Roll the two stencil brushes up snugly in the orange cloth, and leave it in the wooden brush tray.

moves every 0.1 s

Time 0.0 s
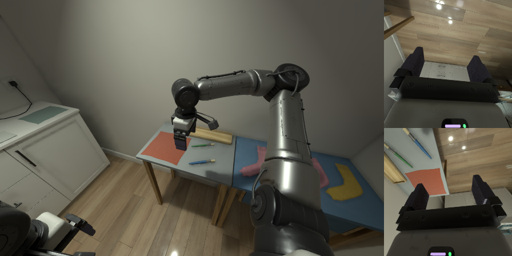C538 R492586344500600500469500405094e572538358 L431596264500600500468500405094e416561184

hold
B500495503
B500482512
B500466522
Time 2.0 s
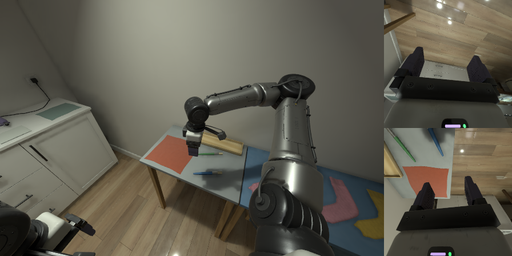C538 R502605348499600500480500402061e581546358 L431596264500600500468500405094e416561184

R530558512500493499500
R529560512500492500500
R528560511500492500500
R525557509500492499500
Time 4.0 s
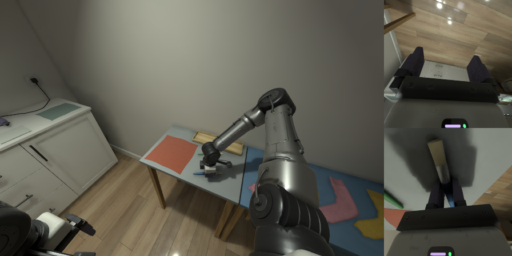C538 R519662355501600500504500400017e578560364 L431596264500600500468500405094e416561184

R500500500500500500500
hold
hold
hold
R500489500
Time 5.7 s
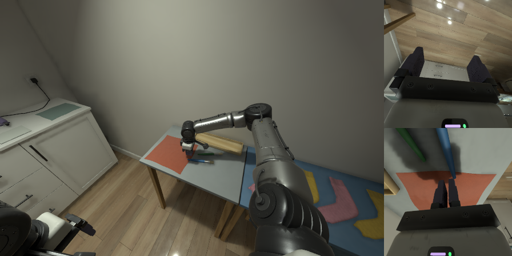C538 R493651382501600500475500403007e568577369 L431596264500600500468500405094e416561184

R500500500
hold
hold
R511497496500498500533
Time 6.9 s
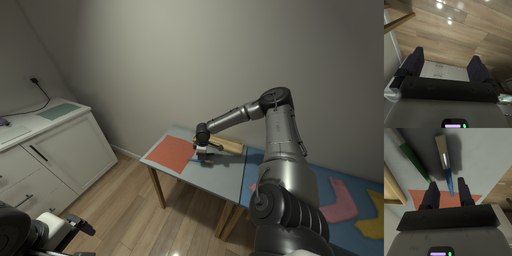C538 R511650376500600500486500401040e578558364 L431596264500600500468500405094e416561184

hold
R500516500501500500500
R499531500501501500490
R499532499
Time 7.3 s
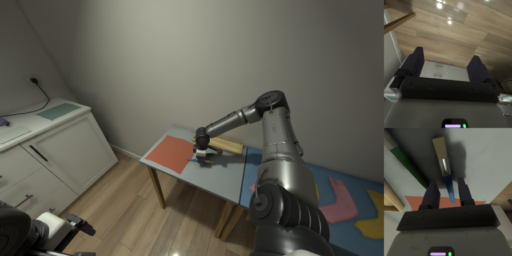C538 R510658376500600500485500401040e576562365 L431596264500600500468500405094e416561184

R500524499
R501513500
hold
hold
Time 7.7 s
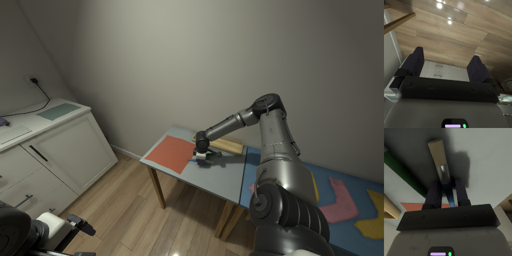C538 R510662376500600500485500401031e574566366 L431596264500600500468500405094e416561184

R500503500500500500477
hold
hold
hold
hold
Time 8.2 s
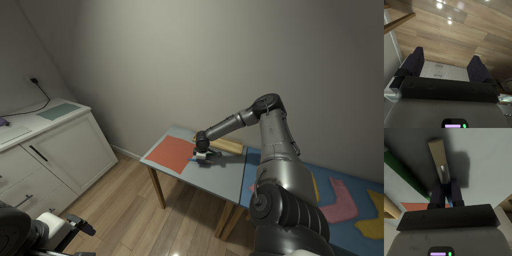C538 R510662376499600500485500401016e574566366 L431596264500600500468500405094e416561184

hold
R500492499
R498482501
R487476510500504500500
R474478519500508500500
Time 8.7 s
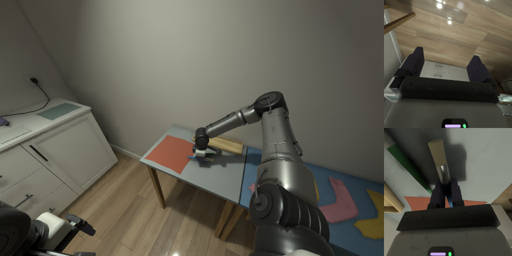C538 R508656378500600500483500402016e575564366 L432596264500600500468500405094e415561184

R462483527500510500500
R455489533500510500500
R452495535500509500500
R451500536501509500500
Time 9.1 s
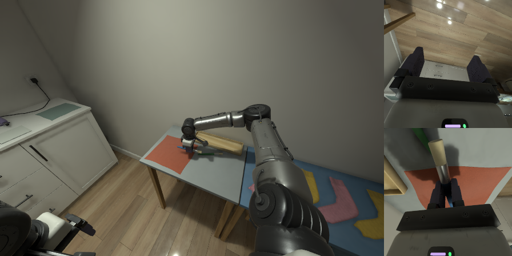C538 R490651391500600499469499405016e566581369 L431596264500600500468500405094e416561184

R453505534501510500500
R458510531501509500500e452540499
R467516524501506500500
R477520517
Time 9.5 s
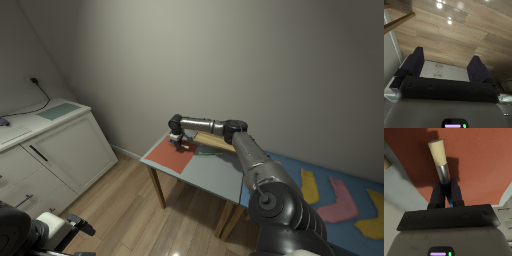C538 R473655404500600499457499410016e546599369 L431596264500600500468500405094e416561184

R489521509
R497518503501499500510
R500511501501500500508
hold
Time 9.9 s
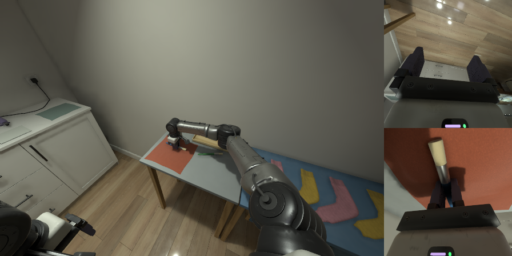C538 R470662406500600500457500410016e541604368 L431596264500600500468500405094e416561184

hold
hold
hold
hold
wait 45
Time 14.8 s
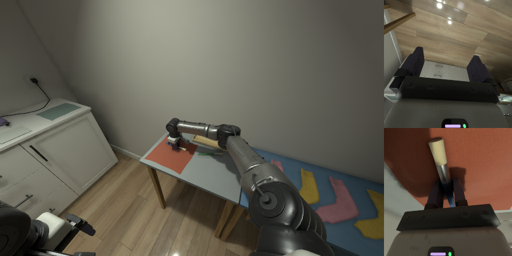C538 R470662407500600500457500410024e541604368 L431596264500600500468500405094e416561184

R501490499
R503479499500499500500
R515471497500494500500
R530471492500490500516
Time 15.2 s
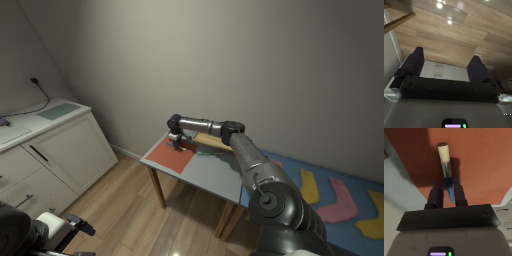C538 R474653405500600501462501408024e546600369 L431596264500600500468500405094e416561184

R548477487500488500500
R560484483499487500500
R565490481499487500500
R566495480499487500500e545429487
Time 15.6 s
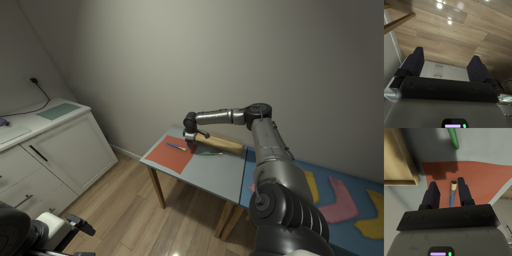C538 R499647398500600501480501402040e568577369 L431596264500600500468500405094e415561184

R564499481499487500500
R560503483499487500500
R550507486500487500500
R538509489500488500500
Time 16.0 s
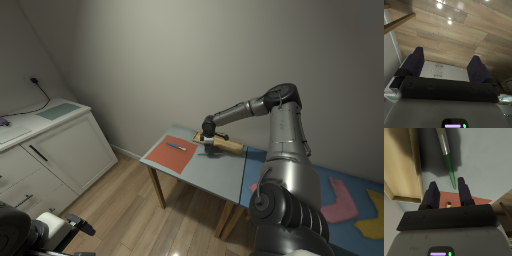C538 R522649391499600501499501400040e580554361 L431596264500600500468500405094e415561184

R522507493
R507503497499498499500
R500500500
hold
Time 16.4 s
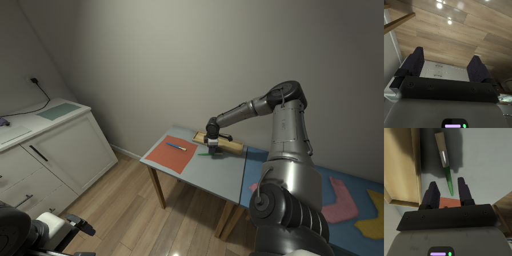C538 R526650390500600500503500400040e582552360 L431596264500600500468500405094e416561184

R501502500
R501515500
R501527501500499500490
R501529500
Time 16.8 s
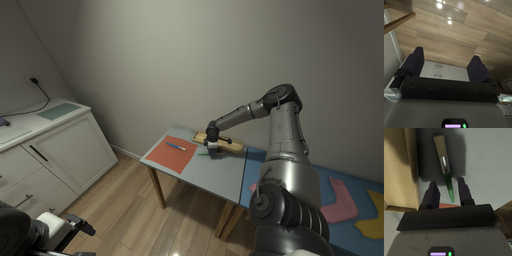C538 R526657390500600500504500400040e580555362 L431596264500600500468500405094e416561184

R501522500
R500512500
hold
hold
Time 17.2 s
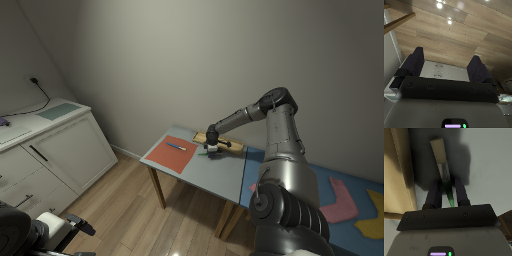C538 R526662390500600500504500400030e579559363 L431596264500600500468500405094e416561184

R500499500501500500478
hold
R500500500500500500500
hold
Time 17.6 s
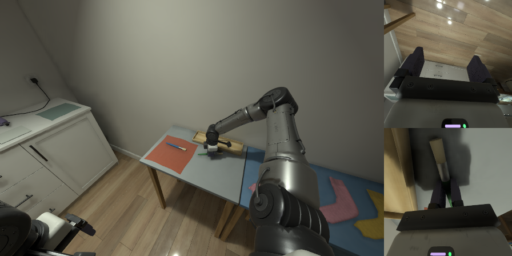C538 R526662390500600500504500400014e579559363 L431596264500600500468500405094e416561184

hold
hold
R500490500
R497479501500501500500
R483475508500507500500
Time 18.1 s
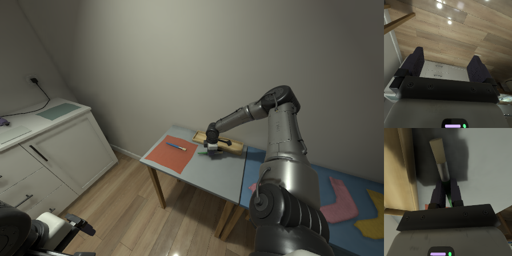C538 R526657390500600501504501400014e580556362 L431596264500600500468500405094e416561184

R466479516500513500500
R450485522500515500500
R442491526500516500500
R438497528500516500500
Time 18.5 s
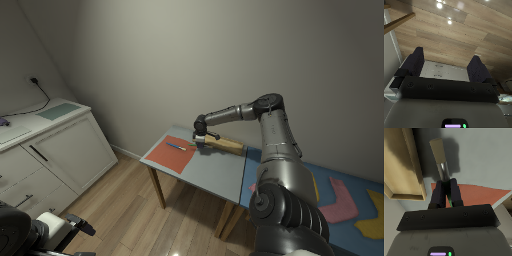C538 R507650399500600500482500402014e573569367 L431596264500600500468500405094e416561184

R438501528501516501500
R440505527501516501500
R445510525501515500500
R457517519501509500500e448536498
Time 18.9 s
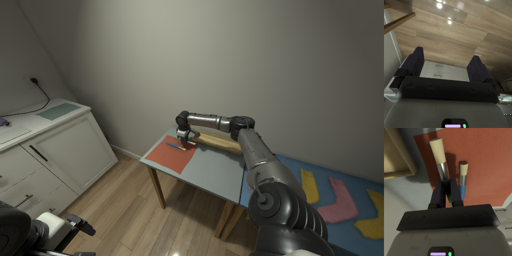C538 R482652411500600499460499408014e552596370 L431596264500600500468500405094e416561184

R470521513501503500500
R485521508
R495518503501500500510
R500511501
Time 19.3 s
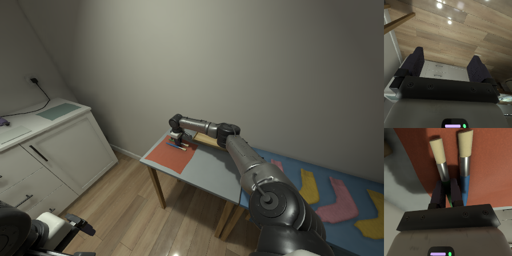C538 R473660414500600500457500410014e540603368 L431596264500600500468500405094e416561184

hold
hold
hold
hold
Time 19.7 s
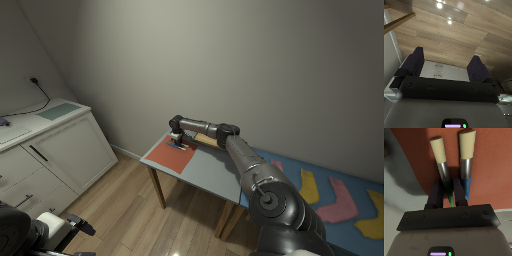C538 R473661414500600500457500410024e540603368 L431596264500600500468500405094e416561184

hold
hold
R500490500
R501481502
R505483511
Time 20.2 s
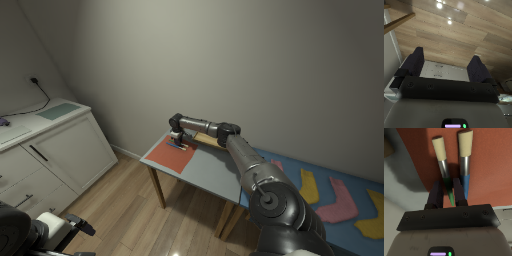C538 R474657415500600500457500410024e541602369 L431596264500600500468500405094e416561184

R509493520
R511504522
R509511519
R506514513
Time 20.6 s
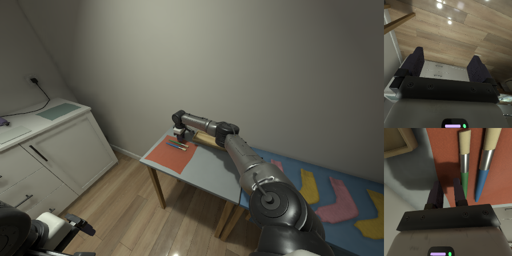C538 R478658423500600500457500410024e538602368 L431596264500600500468500405094e416561184

R502513506
R501511501
R500507500
R500504501
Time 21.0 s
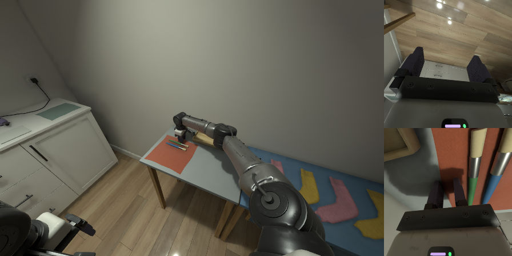C538 R478662425500600500457500410025e536604368 L431596264500600500468500405094e416561184

hold
hold
R500503499500500500475
hold
hold
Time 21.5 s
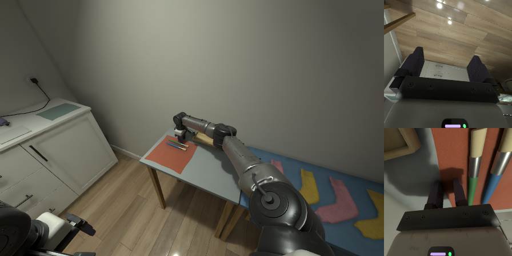C538 R478662425499600500457500410025e536604368 L431596264500600500468500405094e416561184

hold
hold
hold
hold
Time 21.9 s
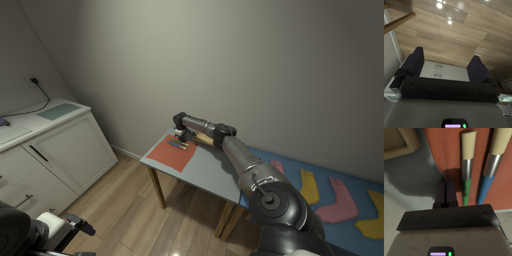C538 R478662425499600500457500410002e536604368 L431596264500600500468500405094e416561184

hold
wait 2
R500492497
R498482494
R495477489
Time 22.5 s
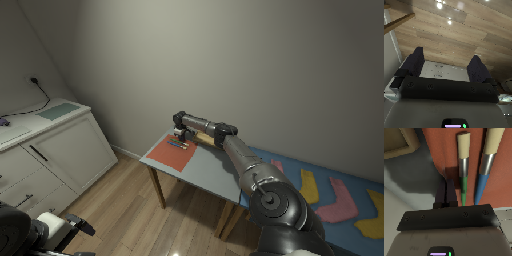C538 R478658424500600500457500410002e537602368 L431596264500600500468500405094e416561184

R492478482
R489485475
R486493470
R485502469
